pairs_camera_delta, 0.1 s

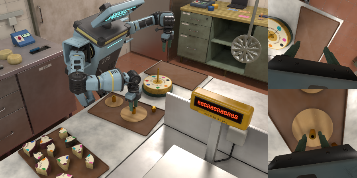R -2 111 1577, 1 84 54, 53 -46 71, 40. L 247 -310 1942, 1 84 54, 54 -46 71, 81. Base. Camera 1003, -1 -84 -54

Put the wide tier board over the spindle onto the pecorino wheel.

R: position x=+0 y=+8 z=+5 rotation rx=+0.0 ry=+0.1 rz=+0.0 | L: position x=+0 y=+0 z=+0 | base forward=+0 left=+0 turn_left=+0.0
